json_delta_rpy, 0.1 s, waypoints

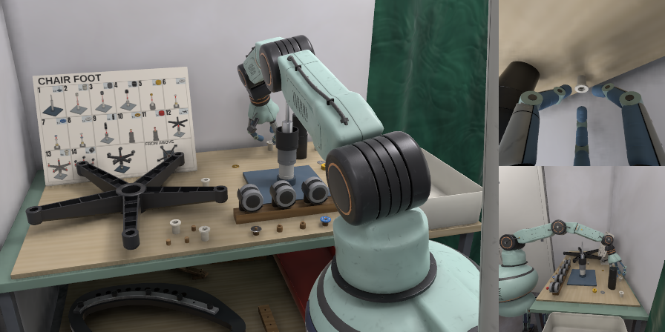R -98 -786 66, -28 -36 -89, 39 -89 23, 37, tips 0 -26 147, 23 13 146, -23 13 147. Base. Camera 294 576 581, -21 -89 -40, -97 24 -2

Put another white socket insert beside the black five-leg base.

{"arm": {"position": {"x": -2.6, "y": -3.5, "z": -8.7}, "rotation": {"roll": 0.1, "pitch": 0.0, "yaw": 0.9}, "thumb": {"thumb_x": 0.0, "thumb_y": -0.1, "thumb_z": 0.0}, "index": {"index_x": 0.4, "index_y": -0.3, "index_z": -0.1}, "middle": {"middle_x": 0.4, "middle_y": -0.1, "middle_z": 0.0}}, "base": {"forward": 0.6, "left": 0.4, "turn_left": 0.0}}
